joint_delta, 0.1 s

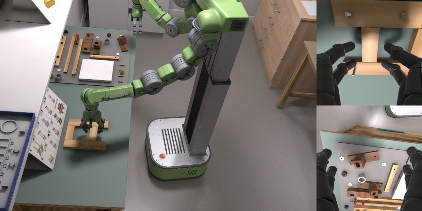R joints 44 -38 79 77 105 165 -29, 312 -420 188, 0 0 -100, 0 100 0, 126, tips 18 -74 147, 18 74 147, -18 74 147, -18 -74 147. L joints 11 28 26 38 143 113 -57, 616 302 72, 0 0 -100, 99 -16 0, 49, tips 18 33 147, 18 -33 147, -18 -33 147, -18 33 147. Torso joints 776. Base. Camera 586 1429 1579, -17 -63 -76, -98 15 10

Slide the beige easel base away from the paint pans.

R500500500500500500500500 L499525454483526448532501t500501501i500500500m500500500r500500500 B500500500
